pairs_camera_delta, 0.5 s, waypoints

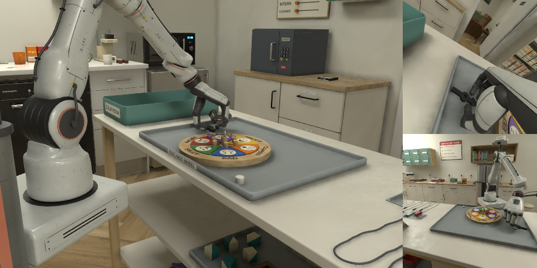R 38 -13 1349, -1 96 27, 95 -7 29, 16, tips 24 40 155, 25 92 157, 9 62 105, -14 57 94, -30 55 85. Base. Camera 366, 1 -96 -28

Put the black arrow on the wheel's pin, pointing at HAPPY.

position x=+0 y=+6 z=+1 rotation rx=+0.0 ry=+0.2 rz=-0.1 grip=-6 thumb thumb_x=+0 thumb_y=+2 thumb_z=-1 index index_x=+0 index_y=-5 index_z=-1 middle middle_x=+0 middle_y=-1 middle_z=-5 ring ring_x=+0 ring_y=+0 ring_z=-4 little little_x=+1 little_y=+0 little_z=-4 | base forward=+0 left=+0 turn_left=+0.0
